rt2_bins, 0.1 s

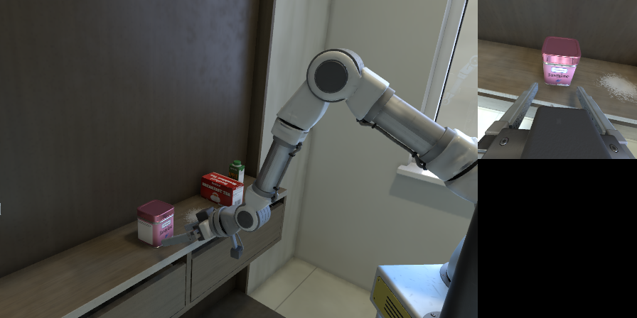R 389 536 44, 52 67 -53, 79 -61 0, 80. Camera -419 518 543, 93 -14 -33, -13 -99 7

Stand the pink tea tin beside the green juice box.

0 133 134 126 128 128 128 1
